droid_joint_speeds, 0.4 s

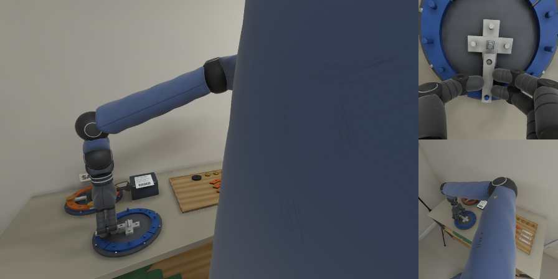R joints 90 -3 -111 83 -69 3 5, 705 230 28, 0 1 -100, -99 14 1, 11, tips 0 -18 159, 15 15 160, -15 15 161. Torso joints 825. Base. Camera 64 229 491, 82 -51 -26, -53 -85 -1

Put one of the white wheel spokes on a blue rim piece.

[-0.01, -0.01, -0.01, -0.02, 0.01, -0.01, -0.01, 0.91, 0.000, -0.024, 0.012, 0.000, 0.019, 0.007, 0.000, 0.019, 0.007, 0.000, 0.000, 0.000, 0.000]
